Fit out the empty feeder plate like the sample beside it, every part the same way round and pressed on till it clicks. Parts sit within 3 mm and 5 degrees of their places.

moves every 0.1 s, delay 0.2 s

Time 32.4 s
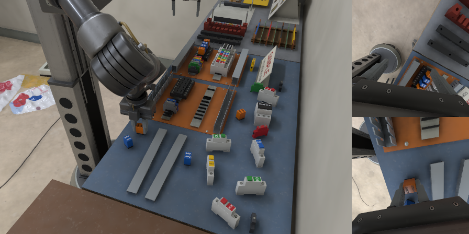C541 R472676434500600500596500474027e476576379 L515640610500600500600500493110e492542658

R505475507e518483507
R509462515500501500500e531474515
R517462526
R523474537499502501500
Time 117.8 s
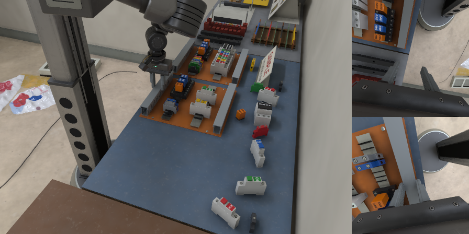C541 R485671491500600499406500534030e508576442 L515640610500600500406500534056e491545658

R500520500
hold
R500517500
R500507499
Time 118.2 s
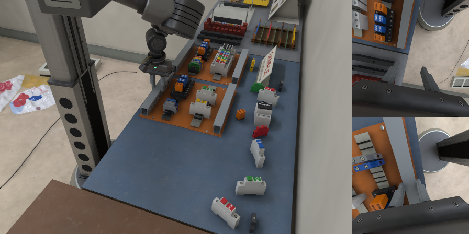C541 R485672491501600499406501534031e508577442 L515640610500600500406500534056e491545658

R500498499
R500496499
R500495499
hold
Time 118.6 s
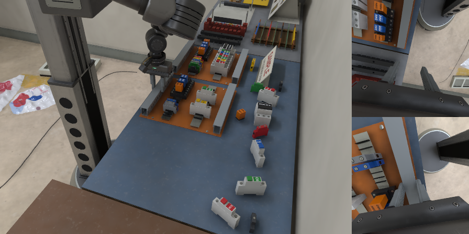C541 R485673491501600499406501534030e508577442 L515640610500600500406500534056e491545658

hold
hold
R500500500500500500500
hold
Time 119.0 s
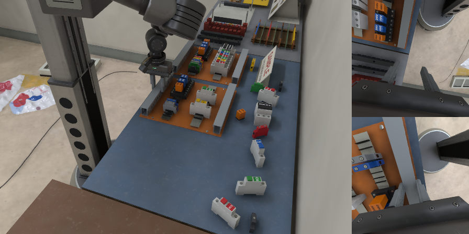C541 R485673491501600499406501534030e508577442 L515640610500600500406500534056e491545658

hold
hold
R500500500500500500512
hold
hold
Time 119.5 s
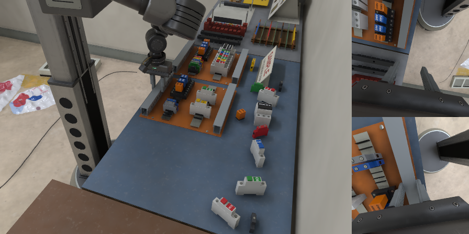C541 R485673491501600499406501534030e508577442 L515640610500600500406500534056e491545658

hold
R499497499
R499491499
R500481500501500501500
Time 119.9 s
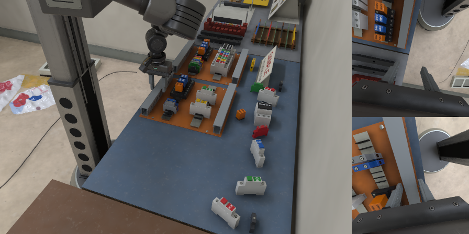C541 R485673491501600499406501534042e508577442 L515640610500600500406500534056e491545658

R500471501
R501467500
R500474499e508474506
R499485499e505482507
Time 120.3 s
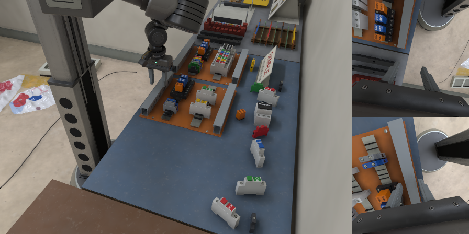C541 R485664491500600500406500534042e510572442 L515640610500600500406500534056e491545658

R499493500e503490505
hold
hold
hold
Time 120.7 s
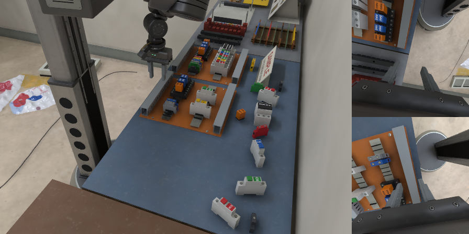C541 R485658491500600500406500534042e512565443 L515640610500600500406500534056e491545658

B501500498
B503500489
B507500473
R501501498 L502500498 B511500457
B515499444
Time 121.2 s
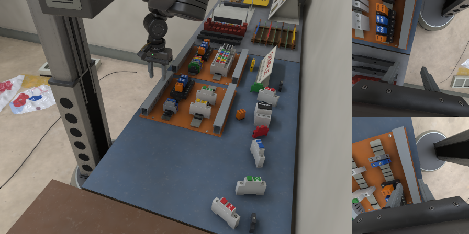C541 R485658490500600500407500536042e512565442 L518640608500600500407500536056e492545658

R502501497500501500500 B518499434
B520499427
R499500499 L500500499 B520499425
B520499425
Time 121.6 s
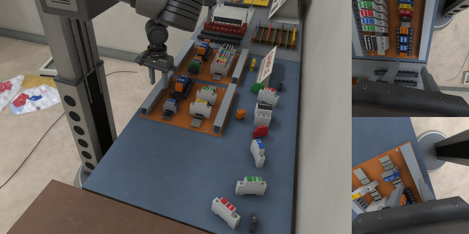C541 R486658479500600500413500549042e506565427 L536640591500600500413500549056e519545643

B518499431
B516499440
B513499451
B510499466
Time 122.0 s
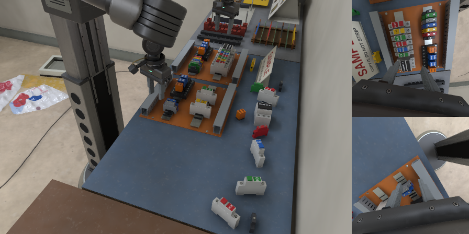C541 R485659461500600500427500568042e493565408 L559640558500600500426500567056e551545616

R500499502 L498499503 B505500483
hold
R500499503500499500500
L499500502
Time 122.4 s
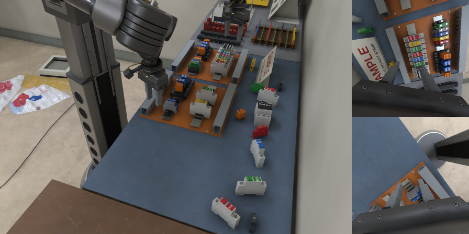C541 R484659454500600500433500574042e485565399 L565640545500600501432500574056e566545600

hold
hold
hold
hold
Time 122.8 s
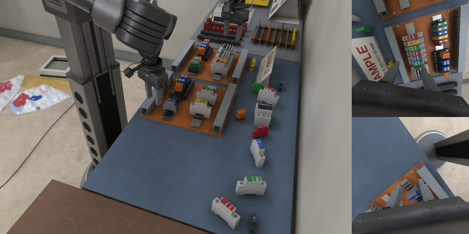C541 R483658455500600500432500573042e485565400 L565640546500600500432500573056e565545600

hold
R499500500 L502500499500497500500
R498500498 L506500495500493500484
R494500491 L515500488500485500500
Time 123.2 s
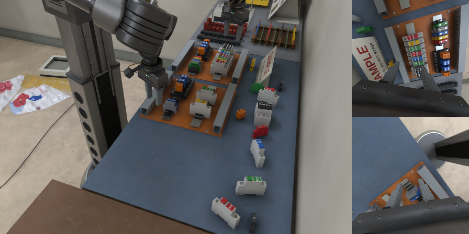C541 R483658455500600500432500573042e485565399 L565640546500600500432500573056e565545600

R488500483 L523500481500476500500
R479499472 L533499474500464500500
R471498462 L541499467500454500500
R461497451 L550499461500446499500
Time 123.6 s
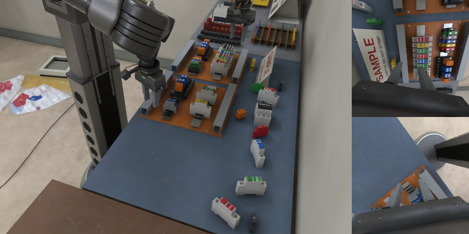C541 R481658452500600500432500573042e484565396 L570640542500600500419500559042e568545596

R454495441 L555500456500440499500e522500451
R449493435 L557503455500437500500e520501447
R447490432 L557508455500437500500e518506442
R446488432 L552525460500443499500
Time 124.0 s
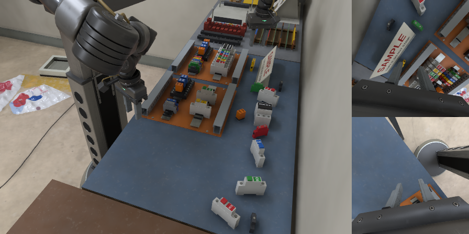C541 R465657430500600500432500573042e469563378 L592640526500600500402500483040e576546581

R446485432e385473452 L546542465500450499500
R446483433e376470468 L535555474500461499500
R447481434 L526555481500471499500
R450480438e377480504 L516542490500482499500
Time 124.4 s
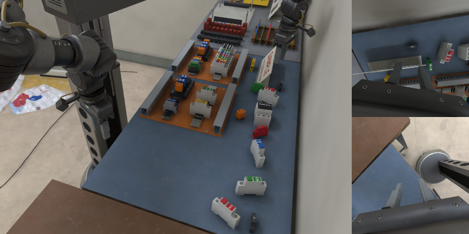C541 R444652403500600500432500573042e430556354 L612652511499600500440500420040e582552558

R453480443 L508525496500491498500
R459482452 L503511499
R469486463 L501505501500499499500
R480490474
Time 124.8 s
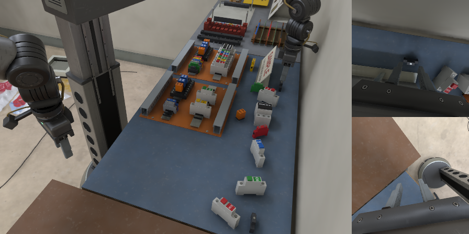C541 R428645382500600500432500573042e382546353 L618666506499600500459500409040e581564543

R489493483
R494497491
R498499497
hold
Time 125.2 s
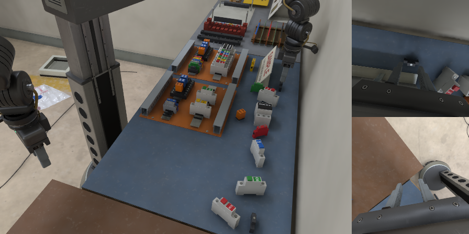C541 R418640370500600500432500573042e365544359 L618667506500600500460500408040e580565542

hold
L500507499500496500500
L499515499500493500500
L498520499500493500500
